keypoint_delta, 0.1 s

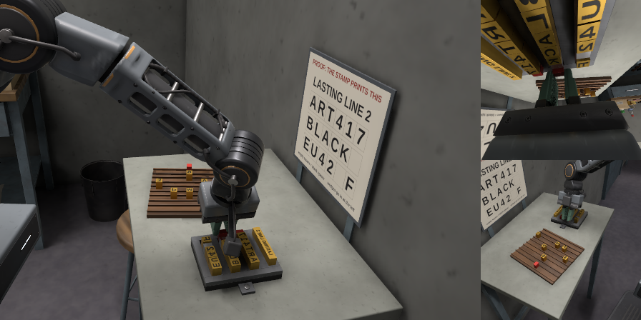R 0 460 635, -11 92 38, -95 1 -30, 15. Camera 1369, 4 45 89, 100 -8 0

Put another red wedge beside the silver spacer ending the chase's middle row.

R500506500486499496514499505
